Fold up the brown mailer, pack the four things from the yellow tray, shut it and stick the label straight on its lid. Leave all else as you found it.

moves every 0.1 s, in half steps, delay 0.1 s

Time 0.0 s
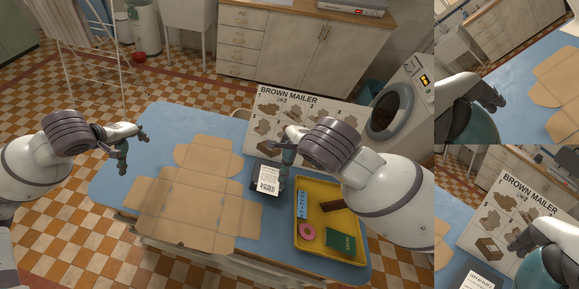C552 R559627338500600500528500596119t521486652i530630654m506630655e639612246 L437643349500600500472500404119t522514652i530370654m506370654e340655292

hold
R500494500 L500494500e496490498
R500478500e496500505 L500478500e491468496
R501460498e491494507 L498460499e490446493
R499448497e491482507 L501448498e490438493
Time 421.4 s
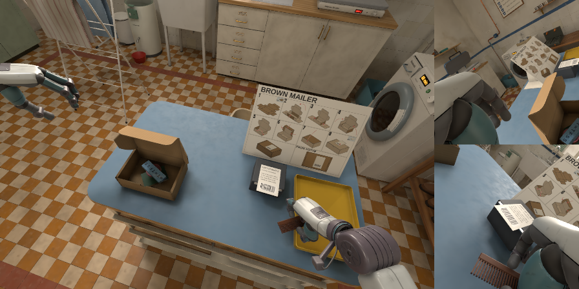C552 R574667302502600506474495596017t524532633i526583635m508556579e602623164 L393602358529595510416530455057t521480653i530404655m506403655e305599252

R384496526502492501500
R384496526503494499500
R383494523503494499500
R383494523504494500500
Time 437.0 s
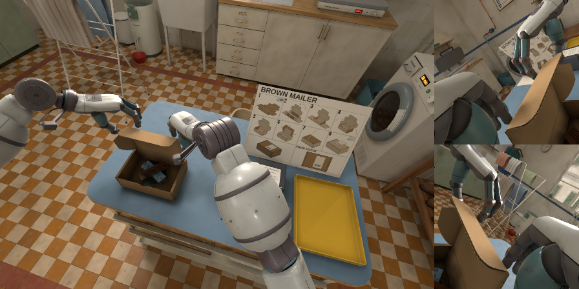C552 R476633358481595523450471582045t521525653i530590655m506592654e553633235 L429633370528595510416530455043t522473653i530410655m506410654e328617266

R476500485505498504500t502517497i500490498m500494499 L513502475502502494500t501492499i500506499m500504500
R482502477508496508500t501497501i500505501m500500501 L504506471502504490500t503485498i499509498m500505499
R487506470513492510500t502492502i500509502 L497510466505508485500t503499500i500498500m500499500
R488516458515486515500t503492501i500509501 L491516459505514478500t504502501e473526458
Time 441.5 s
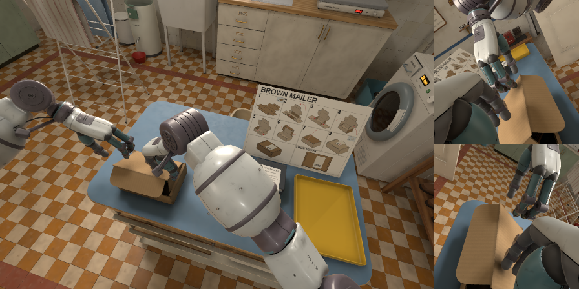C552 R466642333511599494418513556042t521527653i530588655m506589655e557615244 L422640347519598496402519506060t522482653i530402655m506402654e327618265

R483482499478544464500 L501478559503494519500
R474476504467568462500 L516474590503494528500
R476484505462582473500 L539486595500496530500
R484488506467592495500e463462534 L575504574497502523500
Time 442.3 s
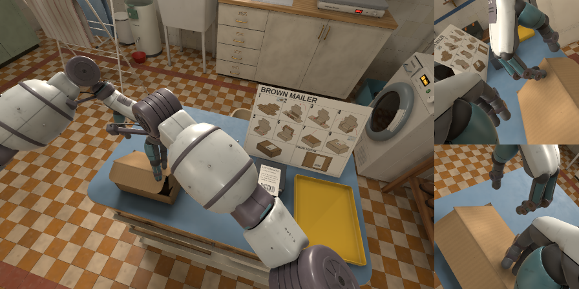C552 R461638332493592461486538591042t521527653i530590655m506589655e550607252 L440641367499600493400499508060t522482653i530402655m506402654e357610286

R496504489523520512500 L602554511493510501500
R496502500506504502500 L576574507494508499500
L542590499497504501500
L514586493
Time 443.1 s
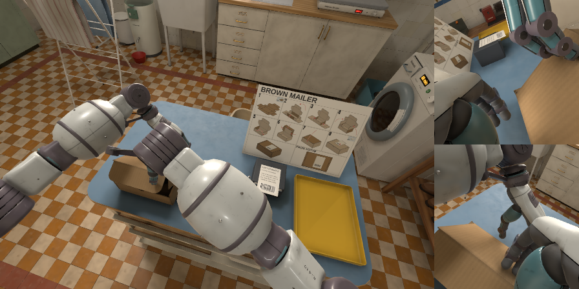C552 R460639330477596483504518598042t521527653i530589655m506589655e558616243 L462666367496599487401498516060t522482653i530402655m506402654e380616290

hold
R498504488519502502500 L496500483500502500500
R496506479538504503500 L494500469
R498506480536502503500 L494502469500502500500
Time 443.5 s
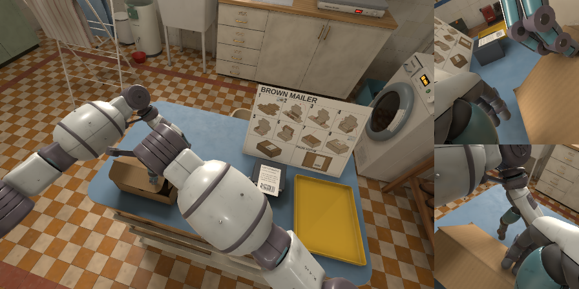C552 R460639331476596488504514599042t521527653i530589655m506589654e559617242 L462667367496599487401498516060t522482653i530402655m506402654e379617289

R501500492525500502500 L497498481
R504504502523500503500 L499502493
R503514503524500504500
R502516505521498502500
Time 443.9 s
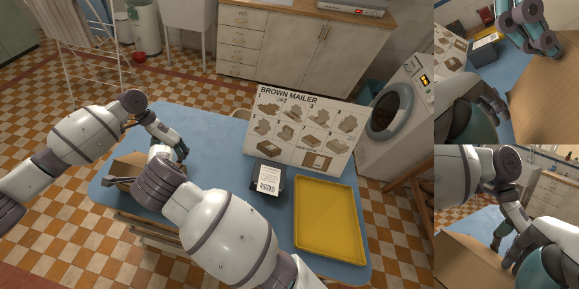C552 R460639329475597507505494600042t521527653i530589655m506589655e564623234 L461667362496599487401498517060t522482653i530402655m506402654e375619287

R505514509513498501500
R504514515502500501500
R505516519492502499500
R503514523486502498500
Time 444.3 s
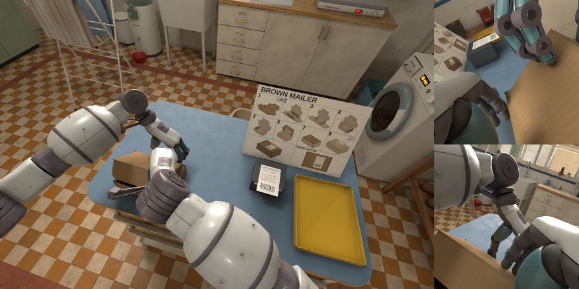C552 R461643331474595518504483598043t522526653i530589655m506589655e565627230 L461667362496599487401498517060t521482653i530402655m506402654e375619287

R503512523483500499500e489480526
R505512519486500498500t499502500
R504510515492500499500t499503500
R504510511496500500500t499504500
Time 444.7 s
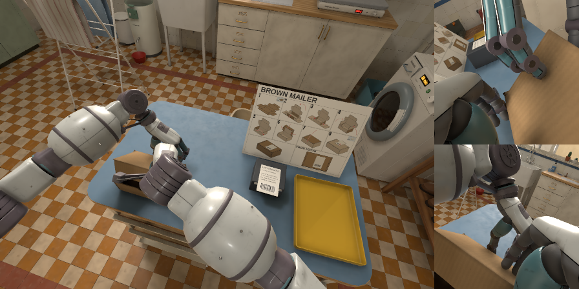C552 R461645334475596508505493600044t522524653i530589655m506589655e563624235 L461667362496599487401498517061t521483653i530402655m506402654e375619287

R503510508 Lt501499500
R501514498504502500500t499506500
R498522488513500499500t499506499
R496530483519500502500t499507499 Lt502499500
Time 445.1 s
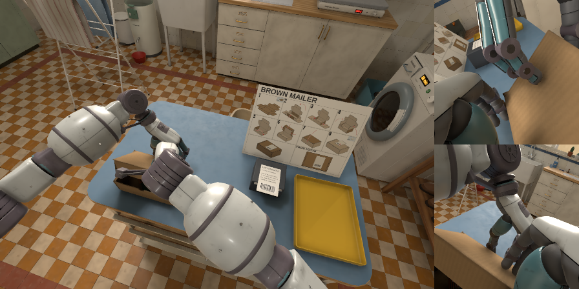C552 R462646336475597506505495600045t522524654i530589655m506589655e562624235 L461667362496599487401498517061t520483653i530402655m506402654e375619287

R497532481523498503500
R497536481523498503500t499508499
R496534483523498503500
R497530486518498503500t499508498
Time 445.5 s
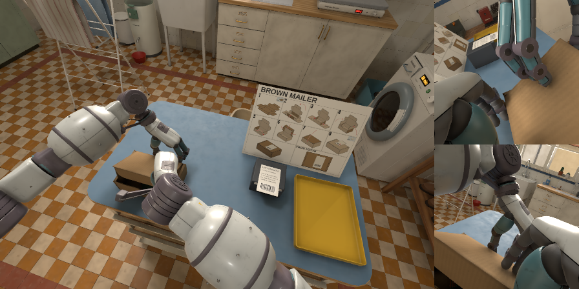C552 R461651333474594521504479598045t522524654i530589655m506590654e565631227 L461667362496599487401498517060t520482653i530402655m506402654e375619287

R497524488511498505500t499509498m500498501e510520472 Lt503499500
R496518489506498502500m500497501 Li500500499
R496512489504498502500
Rt499508499m501495500
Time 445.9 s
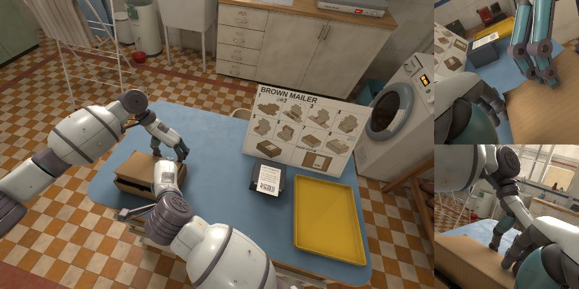C552 R461654331473591531504469595044t521526653i530589655m505592655e567636221 L461667362496599487401498517060t521482653i530402655m506402654e375619287

Rm501493499
Rm501492499 Li500500501
Rm501491499
Rm501490498
hold
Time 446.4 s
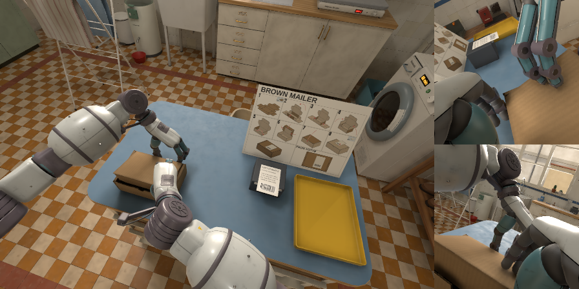C552 R461654330473590533504467594044t521526653i530589655m506593656e567637220 L461667362496599487402498517060t521482653i530402655m506402654e375619287

Rm500489497 Lt503499500
R496504500483500499500
R495498502460502498500m500488497
R494492504443504495500t500509498
R494496504441502494500m500487497
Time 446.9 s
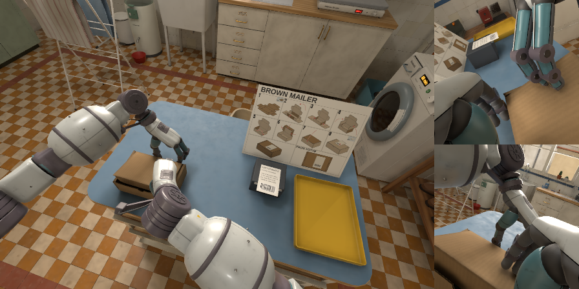C552 R460654329474594523504478597045t521525654i530589655m506593655e566633225 L461667362496599487402498517060t522482653i530402655m506402654e375619287

R496504500453500497500e472458555 Lt501499500
R499512497472500499500t500507499
R501518494t500500501m500499500
R500524491503500499500t500494501m500502501 Lt499501500
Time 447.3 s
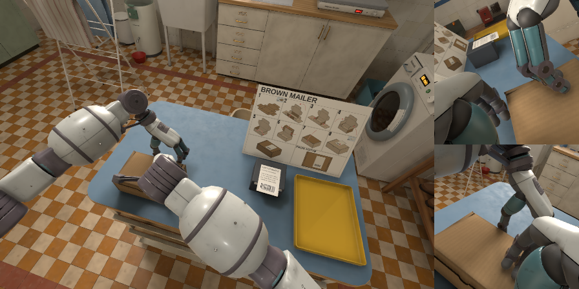C552 R459655328476597492505510599030t521534652i530589655m506580652e561625236 L461667362496599487401498517059t523481653i530402655m506402654e375619287

R499524493511500500500t500493501m500504501
R500524496514500502500m500506502 Lt498501500
R500522496514500502500m500507502
R500518496513500501500m500507502
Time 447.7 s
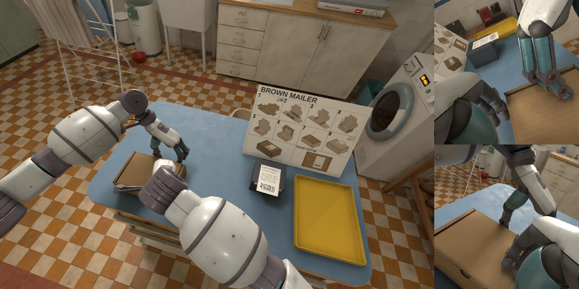C552 R459659327476597499505502600038t521528653i530589655m506582652e561629232 L461667362496599487401498517060t522482653i530402655m506402654e375619287

R499514497508500501500m499509503
R500514500504500502500m499510503
Rm499510504
Rm499512505
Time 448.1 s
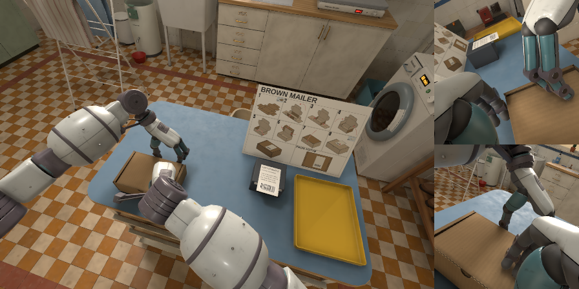C552 R459660327476597505505496600039t521527653i530589655m506583651e563631230 L461667362496599487401498517060t521482653i530402655m506402654e375619287

Rm499513505
Rm500514505
Rm500515506
R501502503m500516506 L497488512t501500500
R501482503m499517506 L492464529
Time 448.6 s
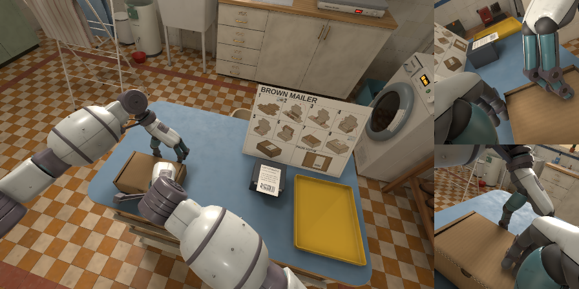C552 R459660327476597505505496600039t521527653i530589655m506585652e563631230 L461667362496599487401498517060t521482653i530402655m506402654e375619287

R506458496e512478507 L481436538
R512436481m500504501e524468504 L471416531
R519428467m500492497 L464410517
R519436460m501489497 L467420510
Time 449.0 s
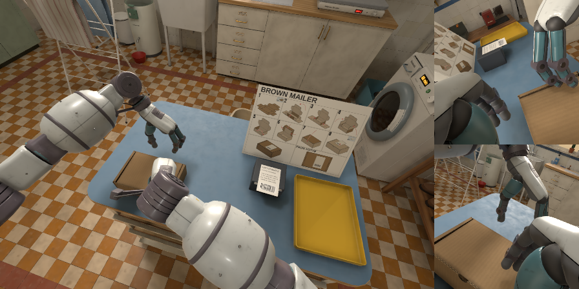C552 R461650324475597504505497600047t521527653i530589655m505600658e565627231 L457653368496599487401498517060t522482653i530402655m506402654e376613290

R515456470 L477448508
R509480489 L489478504
hold
L501502503
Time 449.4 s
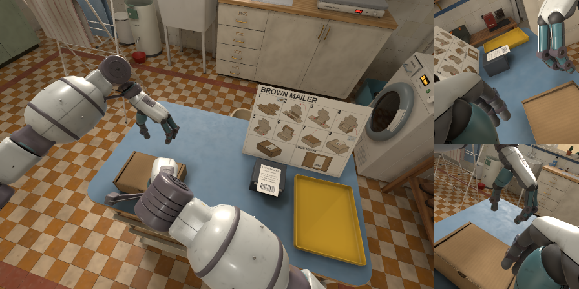C552 R464642319475597505505497600042t521527653i530589655m506590655e569624229 L453644369496599487401498517060t522482653i530402655m506402654e373608292

hold
hold
hold
R499500497 L499502497
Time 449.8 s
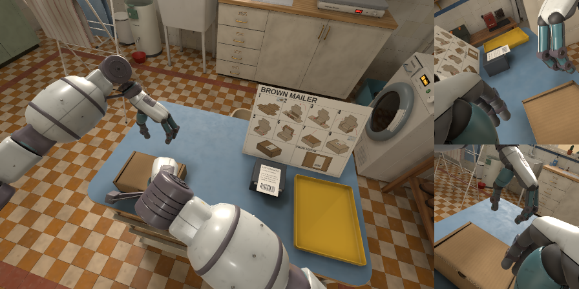C552 R464642319475597504505497600042t521527653i530589655m506590655e569624229 L453644369496599487401498517060t522482653i530402655m506402654e373608292

hold
hold
R500498500
hold
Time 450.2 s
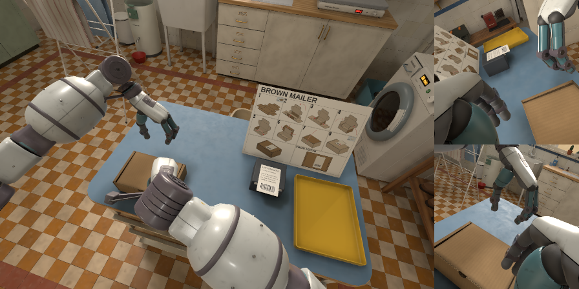C552 R463642319475597504505497600042t521527653i530589655m506590655e569624229 L453644369496599487401498517060t522482653i530402655m506402654e373608292

Ri500501500
Rt500496501i499506501m500495497
Rt500483502i497519502m500479484 L500500500
Rt501474502i495527501m501468462
Rt500467498i493531497m502473453
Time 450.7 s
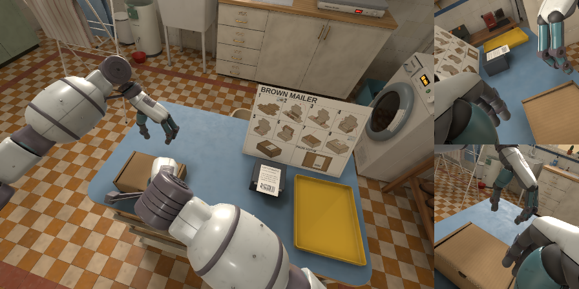C552 R464642319475597504505497600048t521521654i528598656m506581649e569624229 L453644369496599487401498517060t522482653i530402655m506402654e373608292

Rt500476496m502488464
Rt500486497i497510497m501498478
Rm500499490
Rm500500495
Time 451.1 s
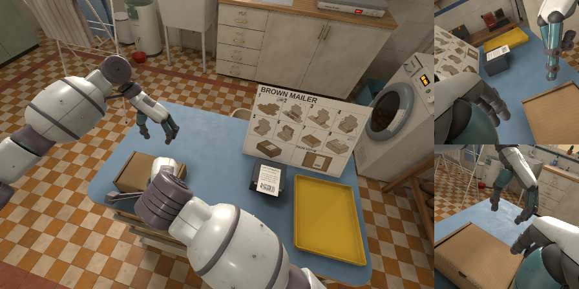C552 R464642319475597504505497600081t521489653i522628653m508554601e569624229 L453644369496599487401498517060t522482653i530402655m506402654e373608292

Rm500500498
hold
hold
R534502493511504496500t500506502i500498501 L475498487505500498500t500499500i500502500m500501500
R570504485522508490500t500509501i500495501e554500447 L448496473508500497500t500495500i500505500m500505500
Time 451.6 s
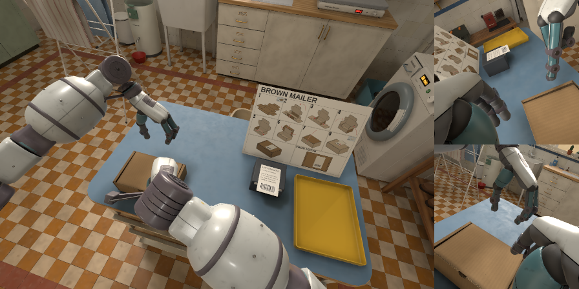C552 R464642319475597504505497600085t521486652i521628653m508554593e569624229 L453644369496599487401498517060t522482653i530402655m506402654e373608292

R602506477530512487500t500512501i500492501e574500421 L425494461512500497500t500492500i500508500m500508500e397520460
R614504473533514484500t500511500i500491500e575500406 L421490457513500495500t500489500i500510500m500510500e393514456
R622508474535516485500t500510500i500491500e575502393 L422494460512500497500t500489500i500506500m500510500
R624510475536516483500t500510500i500491500e570502389 L434498467511500496500t500497500i500506500m500505500
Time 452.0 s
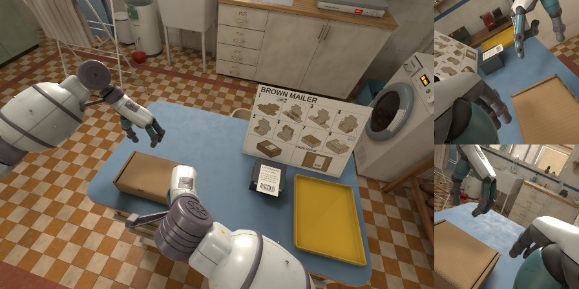C552 R482643316485596524511478597067t522499653i521618655m508554593e582624215 L440643363498600496401499517044t522474653i530410655m506410654e355612285

R624512475536516483500t500511500i500490500e563500384 L460500481t500497500i500504500m500504500
R624512475538516484500t500511500i500489500e555498382 Lm500501500
R626512476538516484500t500510500i500489500e549494382 Lt500492498i500506498m500503499
R626514476536516483500t500510500i500490500e540494387 Lt500499500i500501500m500501500
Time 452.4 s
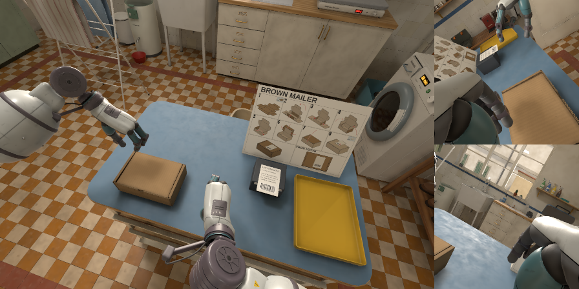C552 R508644312499587548517452586047t521512653i522605654m508554593e595624192 L431642358500600501401500517032t522469653i530416655m506416654e343613279

R623512477536516483500t500509500i500490500e533490394 Li500499500
R617512477536514483500t500509500i501490500e526490405 Lt500502501m500499501
R605512480533514484500t500509500i501489500e520490419
R588512484528512486500t500509500i501490500e511494439 L500500500
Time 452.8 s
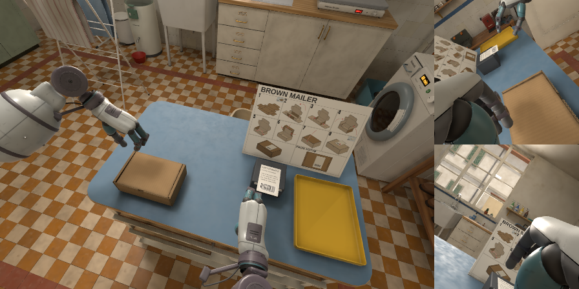C552 R534645308515572568519431570029t521524653i522592655m508554593e603621170 L431642358500600500401500517030t522467653i530417654m506417654e344613279

R553504493518508493500t500502499i500497499m500500499
Rt501510498i501489498m500500497
R504500502t500501500i500498500m501500500
Rt500498501i500502501m500500501
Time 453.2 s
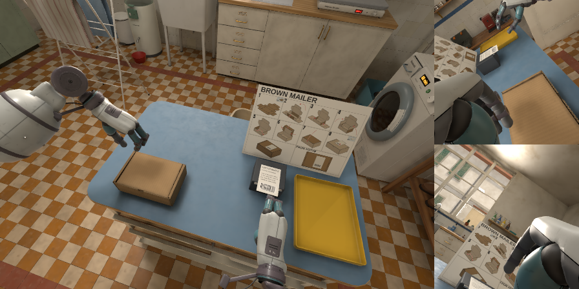C552 R546646306522562576518421559018t521531653i523584654m508554592e604620161 L431642358500600500401500517030t522467653i530417654m506417655e344613279

Rt500506499i501495499m500500499
Rt500500501i500501500m500500501
R502502501t500504499i500498499m500500501
Rt499497500i499504501 L499500502
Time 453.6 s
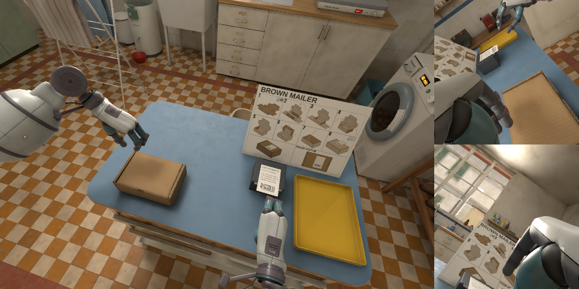C552 R546646306523561576518421559010t522536653i524579654m509554592e604620161 L431642358500600500401500517030t522467653i530417654m506417655e344613279

R501502503t500498500
hold
hold
hold
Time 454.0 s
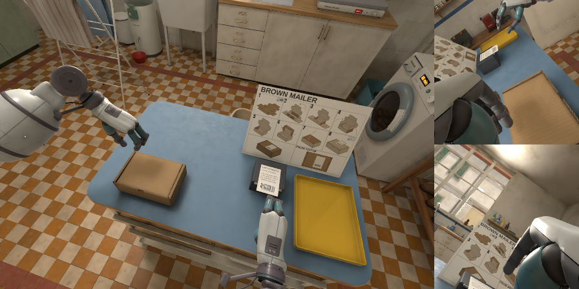C552 R546646306523561576518421559014t521534653i523582654m509554593e604620162 L431642359500600500401500517030t522467653i530417654m506417655e344613279

R506524516511500496500
R511550535520500494500
R511568544525500493500e464560517 L502502501
R513560549525500493500e463554525
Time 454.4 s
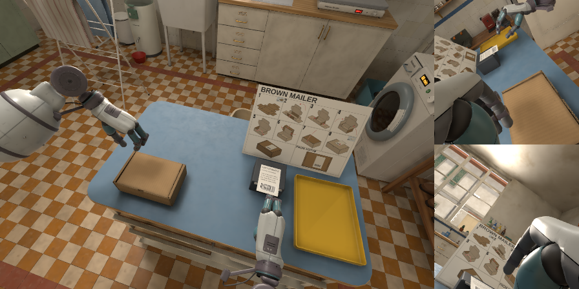C552 R548652311524554581516416552014t521534653i523582655m509554593e601625162 L431642358500600500401500517030t522467653i530417654m506417655e344613279

R515550552520500494500e467546531
R517536557513500495500e471534537
R514520554
R511508544503500499500
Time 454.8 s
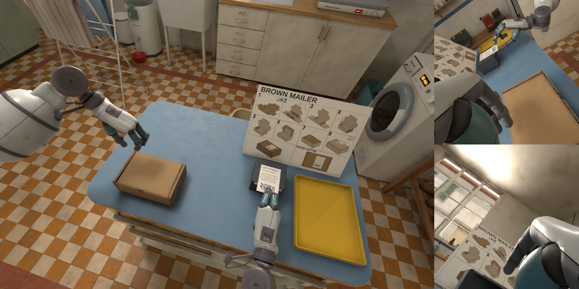C552 R551661322526543587512410541014t521534653i523582655m509554593e594635169 L431643358500600500401500517030t522467653i530417654m506417655e344613279

R508504523
hold
hold
R500498500
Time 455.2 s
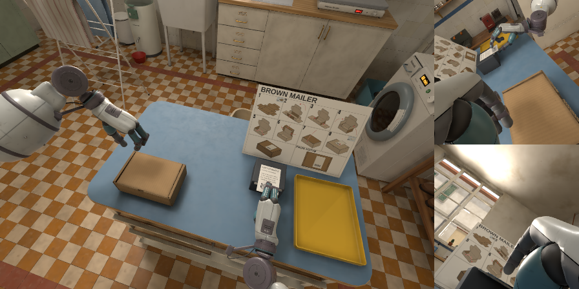C552 R552662327526542587512409540014t521534653i523582655m509554593e592636172 L431643359500600500401500517030t522467653i530417654m506417655e344613279

hold
hold
hold
R497500501
hold
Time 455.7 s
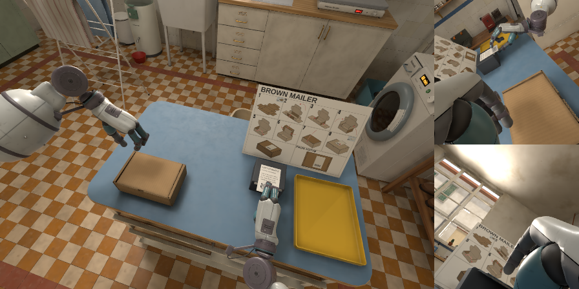C552 R552662327526542587512409540014t521534653i523582655m509554593e592636172 L431643359500600500401500517030t522467653i530417654m506417655e344613279

R500500500
hold
hold
Rt500503500i500498500
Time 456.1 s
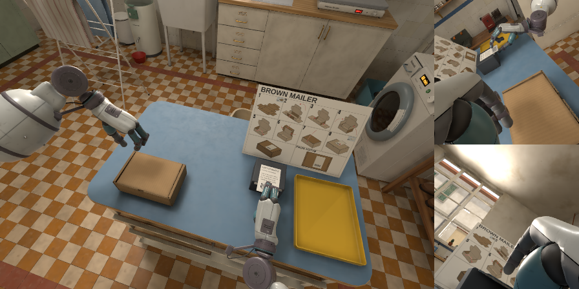C552 R552662327526542587512409540014t521534653i523582655m509554593e592636173 L431642358500600500401500517030t522467653i530417654m506417655e344613279

Rt500505500i500496500
hold
Rt500504500i501496500
Rt500503500i501496500
Rt500503500i501496500
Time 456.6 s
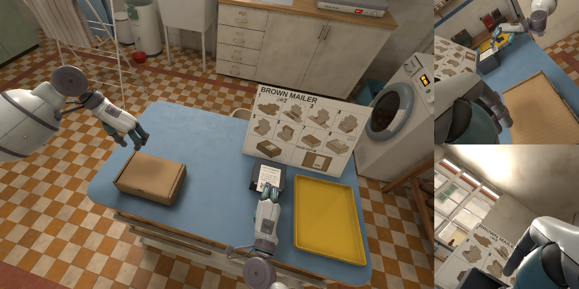C552 R552662327526542587512409540007t522539653i523578655m509554593e592636173 L431642358500600500401500517030t522467653i530417654m506417655e344613279

Rt500503500i500496500
Rt500504500i500496500
Ri500496500
Rt499504500i500496500
